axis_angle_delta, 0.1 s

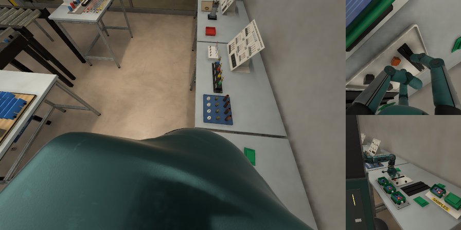R 126 -357 27, 31 -33 -89, 62 -64 45, 40, tips 0 30 107, 24 14 153, -24 14 153. Base. Camera 86 26 859, 39 19 -90, 43 -90 0

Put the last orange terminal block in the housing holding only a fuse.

position: -1.3 0.8 0.2; gripper: 4.0; thumb: 0.0 0.0 0.0; index: 0.0 0.0 0.0; middle: 0.0 0.0 0.0
base: 0.0 0.0 0.0
